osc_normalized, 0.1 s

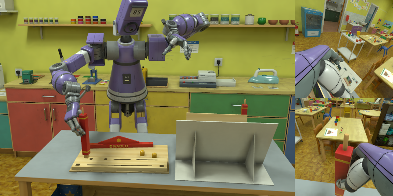R 698 -188 202, 16 46 -87, 94 -34 0, 22, tips 16 28 124, 24 65 125, 7 65 126, -10 43 56. L 477 245 513, 64 -40 -65, -53 -85 0, 96, tips 15 12 123, 21 -106 124, 4 -106 125, -13 -107 122. Base. Camera 1971 17 704, -96 6 -27, 6 100 0

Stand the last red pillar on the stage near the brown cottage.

[0.000, 0.000, 0.000, 0.000, 0.000, 0.000, 0.85, 0.000, 0.000, 0.000, 0.000, 0.000, 0.000, 0.000, 0.000, 0.000, 0.000, 0.000, 0.000, 0.000, 0.000, 0.000, 0.000, 0.000, 0.000, -1.00, 0.000, 0.000, 0.000, 0.000, 0.000, 0.000, 0.000, 0.000, 0.000, 0.000, 0.000, 0.000, -0.006, 0.005, 0.003]
